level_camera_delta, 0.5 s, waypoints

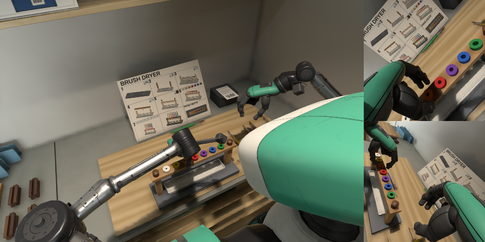R 220 513 599, -22 97 -11, -92 -17 34, 33, tips 15 23 124, 24 71 125, 6 71 125, -10 40 66, -21 39 60. L -15 598 476, -1 100 0, 18 1 -98, 33, tips 15 -23 125, 24 -71 126, 6 -71 126, -10 -40 66, -22 -39 60. Base. Camera 763, -3 66 75, 100 5 0

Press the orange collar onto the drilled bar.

R500500500500500500499t500500501i500500500m500499500r500500500l500500500 L495498521500500499499t500501500i500500500m500500500r500500500l500501500 B500501500
